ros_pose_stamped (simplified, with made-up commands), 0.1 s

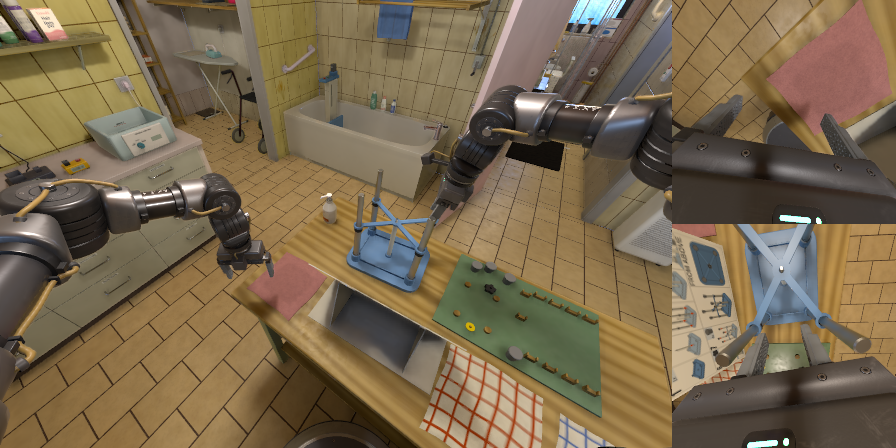R 623 -295 270, 10 15 -98, 89 -45 2, 46. L 563 227 108, 0 0 -100, 0 -100 0, 110. Base. Camera 132 -4 729, 71 -3 -70, -5 -100 0
right_pose: {position: {x: 0.6225, y: -0.2949, z: 0.2696}, orientation: {x: -0.847, y: -0.524, z: -0.082, w: 0.040}}
right_gripper: {position: 0.0460}
left_pose: {position: {x: 0.5626, y: 0.2275, z: 0.1076}, orientation: {x: 1.000, y: 0.000, z: -0.001, w: 0.000}}
left_gripper: {position: 0.1100}
base: {forward: 0.0000, left: 0.0000, turn_left: 0.000}

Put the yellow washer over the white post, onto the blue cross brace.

right_pose: {position: {x: 0.5792, y: -0.3336, z: 0.2524}, orientation: {x: -0.829, y: -0.555, z: -0.061, w: 0.030}}
left_pose: {position: {x: 0.5625, y: 0.2274, z: 0.1074}, orientation: {x: 1.000, y: 0.000, z: -0.001, w: 0.000}}
